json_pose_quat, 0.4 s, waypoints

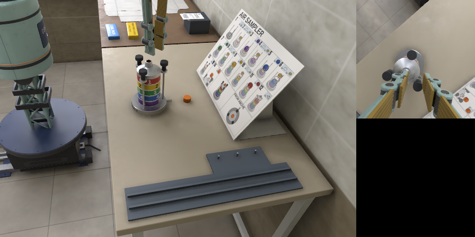R 570 -571 228, 0 0 -100, 74 67 0, 34. Base. Camera 430 -1360 632, 22 72 -66, 97 -23 7
{"arm": {"position": [0.570, -0.571, 0.228], "rotation": [0.000, 0.406, 0.914, 0.001], "gripper": 0.034}, "base": [0.000, 0.000, 0.000]}

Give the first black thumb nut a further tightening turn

{"arm": {"position": [0.582, -0.579, 0.227], "rotation": [0.001, 0.123, 0.992, 0.000]}}
